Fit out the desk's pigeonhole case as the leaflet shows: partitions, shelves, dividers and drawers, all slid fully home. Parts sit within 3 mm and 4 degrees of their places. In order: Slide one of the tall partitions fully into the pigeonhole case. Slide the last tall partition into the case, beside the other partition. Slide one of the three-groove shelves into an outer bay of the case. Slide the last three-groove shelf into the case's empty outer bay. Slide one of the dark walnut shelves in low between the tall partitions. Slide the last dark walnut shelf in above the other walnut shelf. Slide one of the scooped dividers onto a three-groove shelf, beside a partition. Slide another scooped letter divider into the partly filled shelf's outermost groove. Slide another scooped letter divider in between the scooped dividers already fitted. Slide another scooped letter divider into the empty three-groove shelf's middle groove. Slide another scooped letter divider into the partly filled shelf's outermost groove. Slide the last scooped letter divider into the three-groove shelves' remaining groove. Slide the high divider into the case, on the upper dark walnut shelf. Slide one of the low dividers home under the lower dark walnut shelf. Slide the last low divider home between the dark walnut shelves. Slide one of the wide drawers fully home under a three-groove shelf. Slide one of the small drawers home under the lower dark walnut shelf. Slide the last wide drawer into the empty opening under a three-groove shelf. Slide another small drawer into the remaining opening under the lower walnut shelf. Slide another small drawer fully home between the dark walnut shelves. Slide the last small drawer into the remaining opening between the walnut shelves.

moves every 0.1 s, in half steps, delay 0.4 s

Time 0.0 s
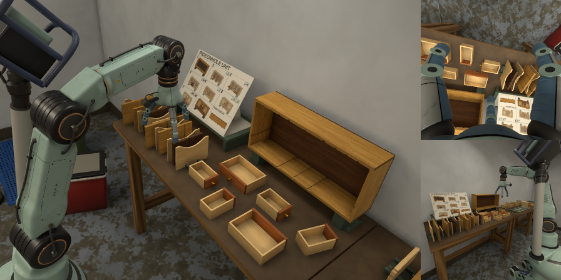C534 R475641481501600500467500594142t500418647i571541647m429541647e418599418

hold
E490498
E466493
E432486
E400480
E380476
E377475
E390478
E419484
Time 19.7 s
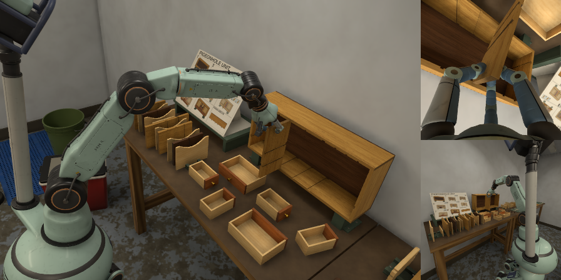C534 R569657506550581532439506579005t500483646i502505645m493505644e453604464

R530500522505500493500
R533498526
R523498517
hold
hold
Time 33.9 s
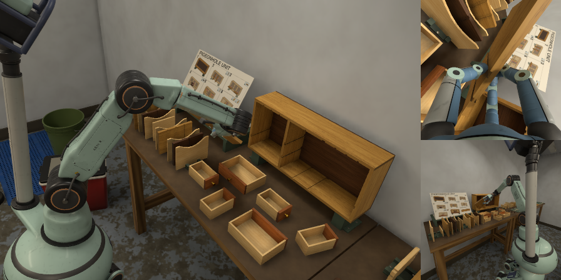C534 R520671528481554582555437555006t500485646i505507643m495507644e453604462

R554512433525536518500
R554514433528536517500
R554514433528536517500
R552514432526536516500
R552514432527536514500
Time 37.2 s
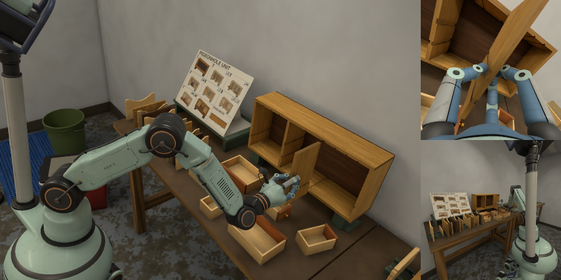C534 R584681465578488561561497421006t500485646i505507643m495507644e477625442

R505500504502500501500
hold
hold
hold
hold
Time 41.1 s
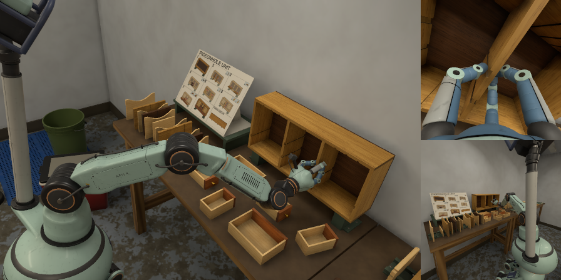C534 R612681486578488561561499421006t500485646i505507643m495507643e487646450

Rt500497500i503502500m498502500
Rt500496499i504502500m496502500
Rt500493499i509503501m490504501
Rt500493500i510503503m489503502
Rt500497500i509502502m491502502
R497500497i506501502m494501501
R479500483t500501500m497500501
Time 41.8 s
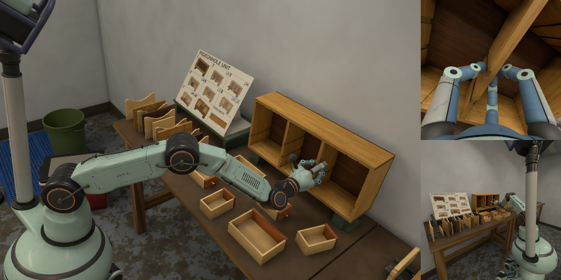C534 R612681486578488561561499421014t500481646i509509643m492509644e487646450

R458500471498498499500
R436498467493494495500t500503499i496497499m504497499
R421498476488488493500t500499500i501500500m499500500
R426500508480478490500t500504499i495497498m505497498
R437502540473468487500t500500501i502501501m498501501
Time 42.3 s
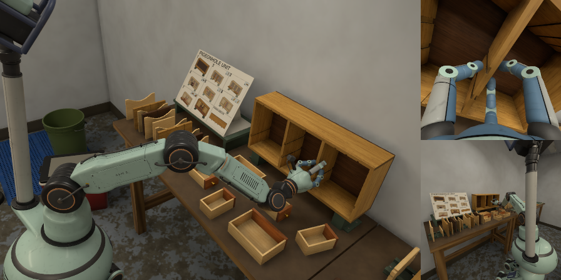C534 R609682483578488561561499421030t500476646i519511646m481512646e486644449

R441504554470464484500
R440502556470464484500
R438502556470462484500
R436502555470462484500
R438502556470462484500
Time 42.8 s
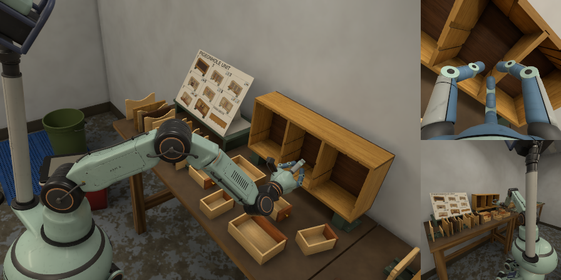C534 R590682485565494576573480435025t500479646i518510646m482510646e481633446

R437502557470462484500
R438500556470462482500
R441500554470464482500
R441500554470464482500
R438500556470464482500
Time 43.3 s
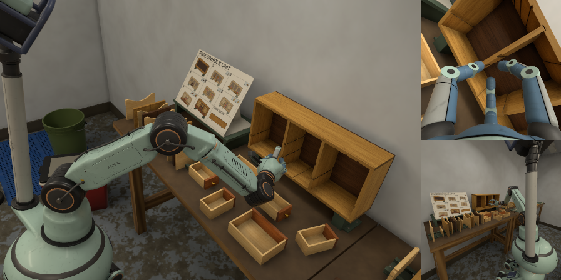C534 R572683501537510592584454472029t500478647i520511647m480511647e478628448

R441500554472464483500
R439502554472464483500
R439502554472466483500
R436504555472464483500
R436504555473464481500
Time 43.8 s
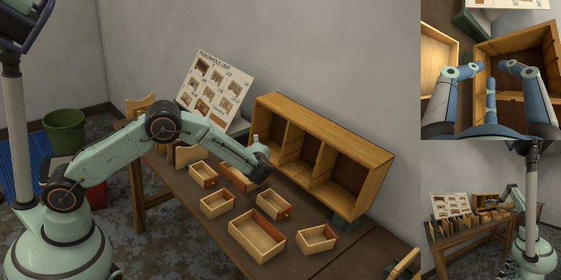C534 R555684516509533594577438515029t500478647i520511647m480511647e473622454

R437504553473464481500
R435502552473464481500
R433502551473464481500
R433502551473466481500
R433500551473466481500
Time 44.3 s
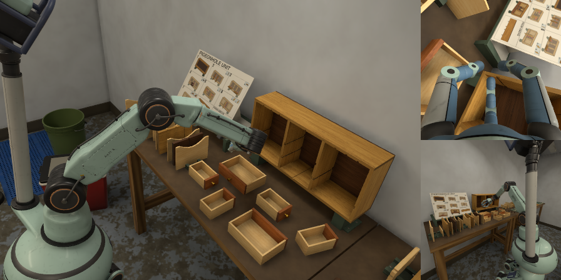C534 R537686531487557581554435554029t500478647i520511647m480511647e467617463

R431500553473464481500
R431500551476464480500
R431500551476464480500
R429500552474464477500
R429500552476466478500
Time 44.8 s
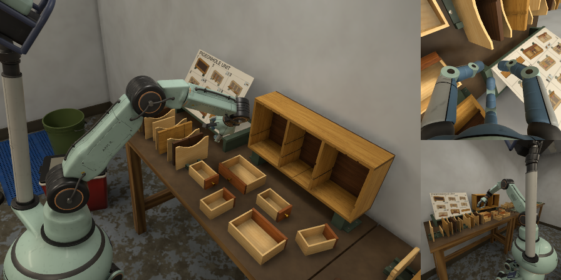C534 R518687544476579557520447582029t500478647i520511647m480511647e458612473

R428502549476464478500
R428504547476464478500
R426502549478464479500
R425502546479466477500
R428500543479466477500
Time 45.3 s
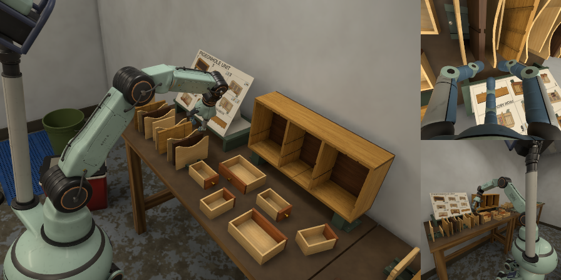C534 R499687558479594529481467593029t500478647i520511647m480511647e448610484

R441498535484472481500
R458500525491482486500
R479498511494490493500
hold
R500500500500500500500
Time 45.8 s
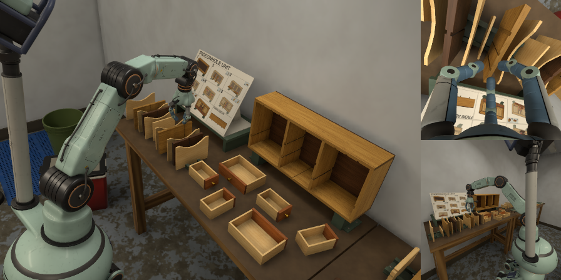C534 R480688570495600504446494584029t500478647i520511647m480511647e437610494

hold
R500504500
R502524501
R506544502502500501500
R504548501
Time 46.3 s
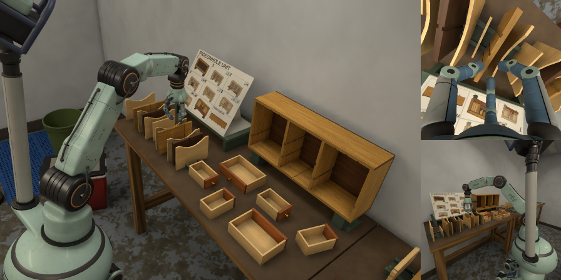C534 R476688572500600500441500581029t500478647i520511647m480511647e433610497

R502542501
R500538500
R500532500501500498500
R500518500
hold
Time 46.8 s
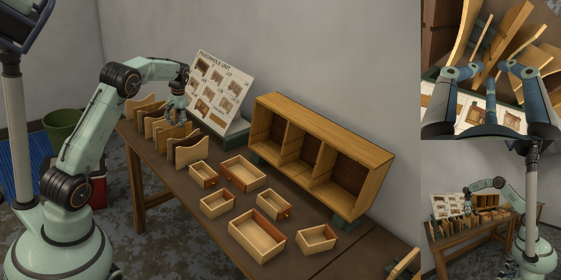C534 R476696572500600501441500581029t500478647i520511647m480511647e434612498

R500500500
hold
Rt500505500i495498500m504498500
hold
Rt500506500i495497500m505497500
Rt500506500i495497500m505497500
Rt500501500i495497500m505497500
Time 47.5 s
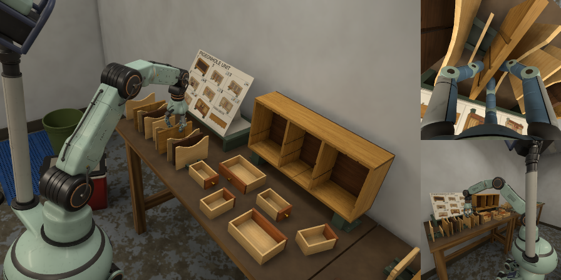C534 R476702572501600501441500581029t500478647i520511647m480511647e435613500

Ri500499499m505497499
Rm506496499
Rm505496499
Ri501500500m505496499
Rt500507497i494497498m505496497
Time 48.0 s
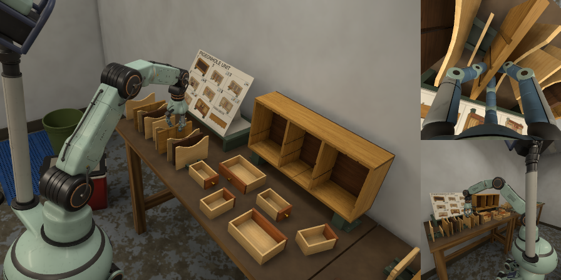C534 R476702572501600501441500581017t500483648i514509647m486509647e435613500

Rt500516492i484491491m515490489
Rt500523487i476486483m523485481
R500498500t500524486i479486484m522483481
R500488500i484486487m519483483
R500474500
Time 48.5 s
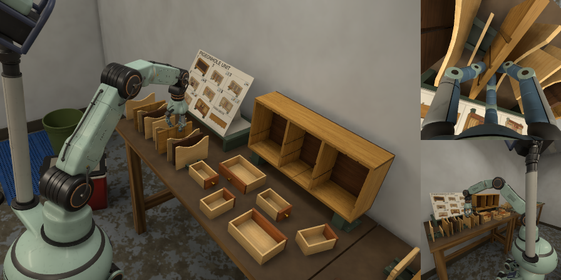C534 R476702572501600501441500581014t500482647i514508646m491507647e435613500

R498456499t500523487m518483484
R496440499i485485487
R492416493
R487396489499500502500i485485488m517482484
R489386483502502505500
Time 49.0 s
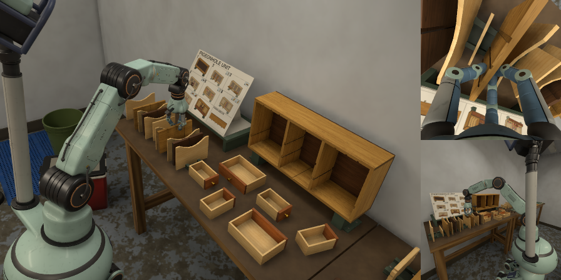C534 R477699572501600501441500581006t500484646i507506643m495506644e435613499

R500394477504506512500m516481484
R525432469512512524500
R550472464519518535500i486485488
R562490462524520539500
R562492462526520538500i487485488m515481484
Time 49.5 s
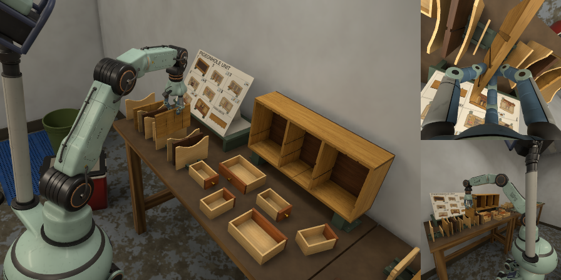C534 R474675570499600502442498581006t500484646i507506643m496506644e431607493

R560490461529520537500
R558490460529520535500
R558492460529520535500t500524486i488485489m514480485
R556494459529520537500
R554496459529520537500
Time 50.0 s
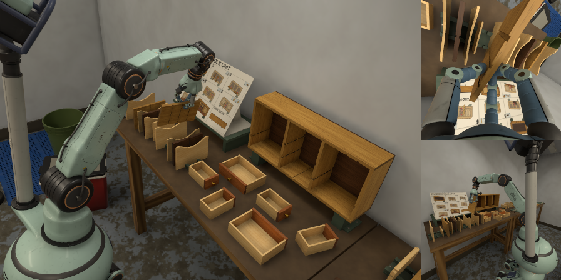C534 R485665561472593522460467586006t500484646i507506643m495506644e441606485

R553498458529520537500
R549500455529518537500
R547502456529518537500i489485490m513480486
R547504456528520539500
R545504455528520539500
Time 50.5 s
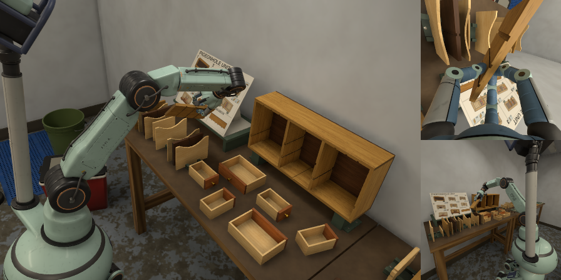C534 R500662550451569553492436577006t500484646i507505643m495505644e455611476

R546504453528518539500
R544506453525518540500t500525485i490485490m512479486
R544506453523520541500
R543506454523520541500
R544506453520518542500
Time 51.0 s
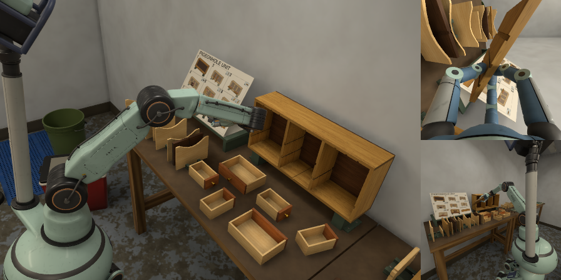C534 R513662539445532577531422555006t500484646i507505643m495505644e467619468

R544506453520518542500i491485491m511479487
R544506453518520543500
R543508450515518544500
R543508450514516546500
R543508450514516546500i492484491m510479487
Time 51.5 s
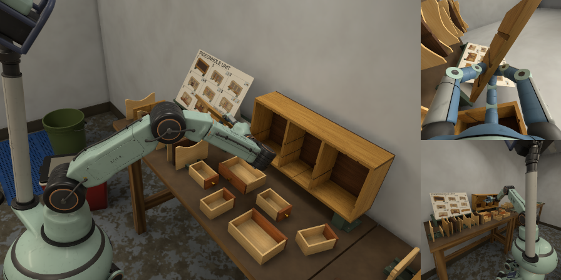C534 R526662526455494589567432529006t500483646i507505643m495505644e476628461

R542508447513516546500
R542508446512516547500
R540510445512514547500
R540512445509512549500
R541514443509512549500t500526484i493483491
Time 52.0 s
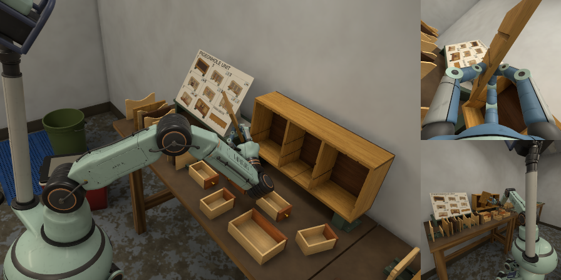C534 R539664512479467592593463508006t500483647i507505643m495505644e481634454

R540514440510512547500
R539518438510512547500
R537520437511512549500i494483492m510480488
R537522437511512549500
R537526437510510547500
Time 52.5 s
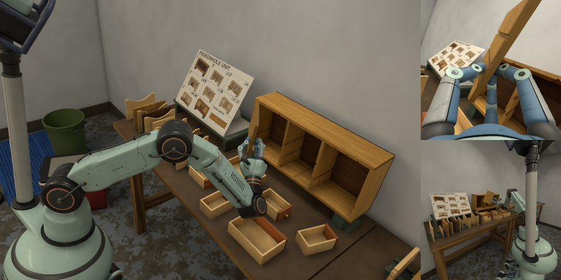C534 R551666496509455589599508494006t500483647i507505643m495505644e482635448

R538530435512510547500
R539532438512512547500
R538536440512512547500
R538538440514512546500
R537540442514512546500
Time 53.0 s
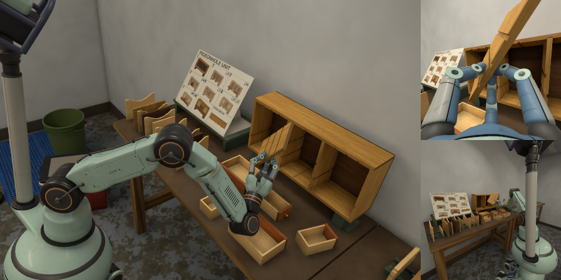C534 R562672478539458582584552487006t500483647i507505644m495505644e482634441

R538542440514512546500
R537542442517514545500
R539544444518514543500
R542542452517514539500
R544536463515514534500
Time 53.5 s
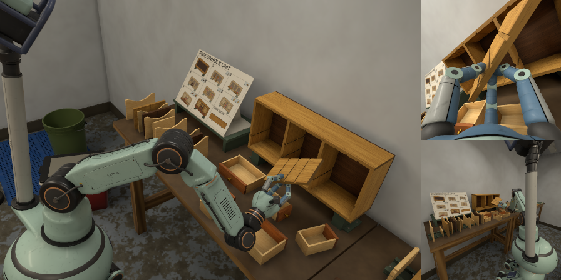C534 R574683461563472572551585489006t500483647i507505644m495505644e482634435

R543520493509510521500t499527483
R539508517503504508500
R523500517
hold
hold
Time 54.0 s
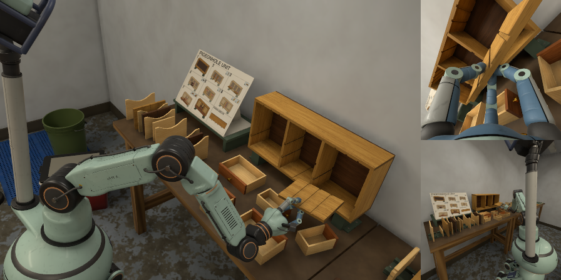C534 R586695446579489560514599500006t500483647i507505644m495505644e483637430

hold
R505500504499502502500
R510500508501504503500
R511500511502504505500
R510502512502504505500
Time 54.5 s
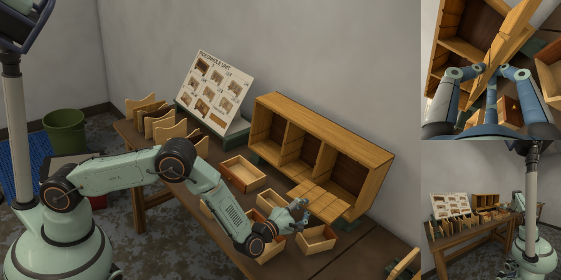C534 R591696449581491559510599501006t500483646i507505644m495505644e484639432

R511500511502504505500
R510500508500504504500
R506500507501504503500
R504500506
R504500501500502500500
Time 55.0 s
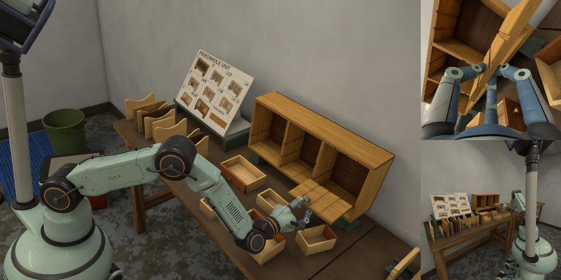C534 R594697451583494556506600502006t500483646i507505644m495505644e484638434

hold
R500500500500500500500
hold
hold
R499500502t499528482i495483492m509480489
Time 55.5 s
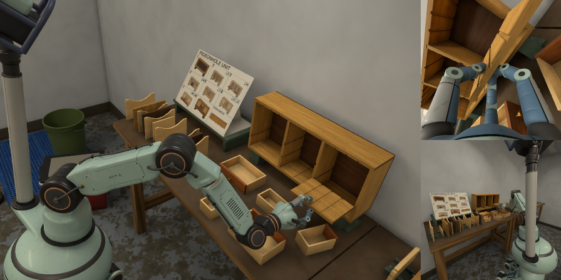C534 R596697452584495554504600503006t500483646i507505644m495505644e484638436

R501500503
R506500507
R510500508
R512500509
R512498509
R506498507
hold
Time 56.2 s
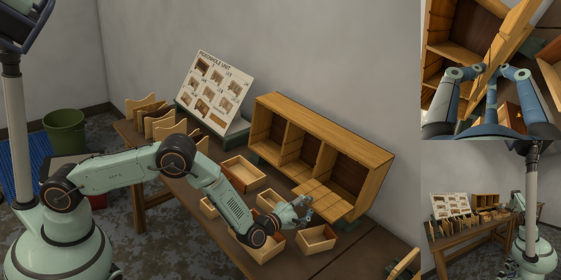C534 R596697453584496554503600503006t500483646i507505644m495505644e484638436

R500500500
hold
R504498501
R517498511
R532500523
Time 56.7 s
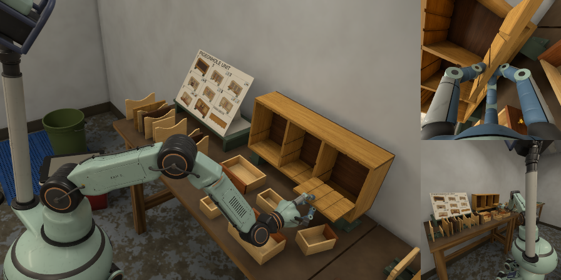C534 R598697455584496554503600503006t500483646i507505644m495505644e485640437

R542500531
R547500535
R547500535
R547500533
R545500532
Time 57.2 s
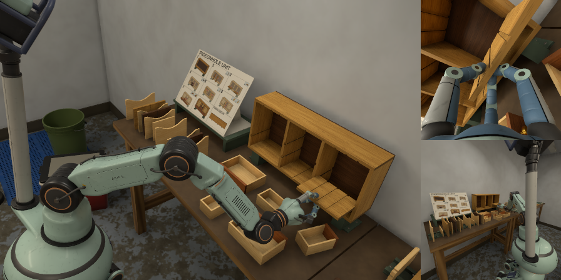C534 R603697458584496554503600503006t500483646i507505644m495505644e486642438

R538500530
R527500523
R520500514
R515500510
R514500509
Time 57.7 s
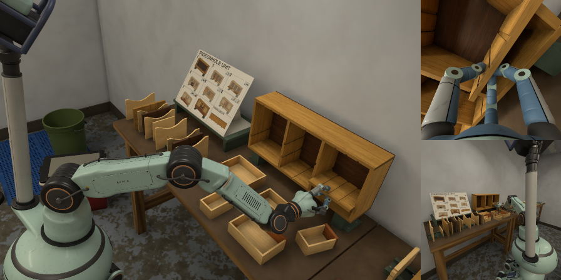C534 R616697467584496554503600503006t500483646i507505644m495505645e490653442

R509500505
hold
hold
R501500503
R500500500500500500500t500521488i493490495m510488492
